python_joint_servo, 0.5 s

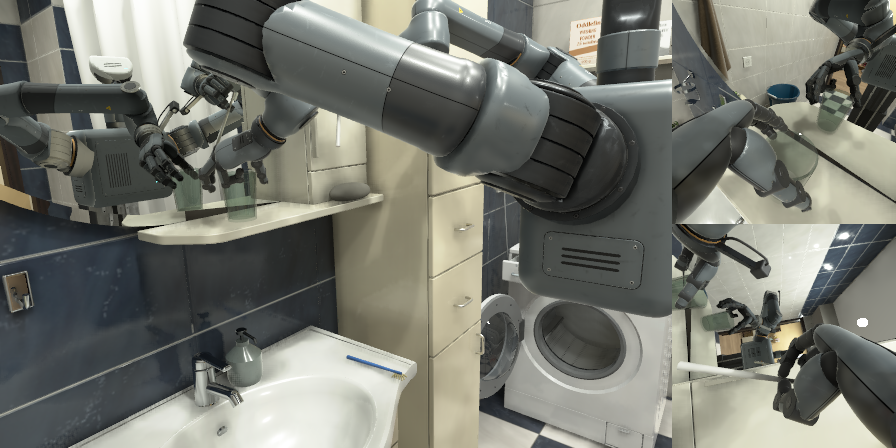R joints 103 75 -61 115 -125 64 -157, 588 -78 1465, 76 -28 -59, 60 66 46, 0, tips 18 35 108, 24 52 109, 6 45 64, -13 42 57. L joints 106 68 -91 98 -118 66 -50, 677 136 1302, 54 -39 -75, -58 -81 0, 85, tips 17 6 124, 28 -96 125, 6 -97 125, -13 -41 62. Torso joints 805. Camera -62 674 1395, 65 -73 -21, -75 -66 -5
right.servo_j([1.793, 1.311, -1.071, 1.999, -2.190, 1.116, -2.734])
right.gripper.move(0.000)
right.move_thumb(0.018, 0.035, 0.108)
right.move_index(0.024, 0.052, 0.109)
right.move_middle(0.006, 0.045, 0.064)
right.move_ring(-0.013, 0.042, 0.057)
left.servo_j([1.852, 1.191, -1.581, 1.712, -2.052, 1.154, -0.866])
left.gripper.move(0.085)
left.move_thumb(0.017, 0.006, 0.124)
left.move_index(0.028, -0.096, 0.125)
left.move_middle(0.006, -0.097, 0.125)
left.move_ring(-0.013, -0.041, 0.062)
torso.move(0.805)

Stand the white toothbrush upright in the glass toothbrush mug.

right.gripper.move(0.001)
right.move_thumb(0.019, 0.038, 0.107)
right.move_index(0.024, 0.048, 0.106)
right.move_middle(0.006, 0.045, 0.065)
right.move_ring(-0.014, 0.042, 0.057)
left.servo_j([1.858, 1.207, -1.577, 1.724, -2.043, 1.160, -0.874])
left.gripper.move(0.084)
left.move_thumb(0.017, 0.003, 0.124)
left.move_ring(-0.013, -0.040, 0.066)
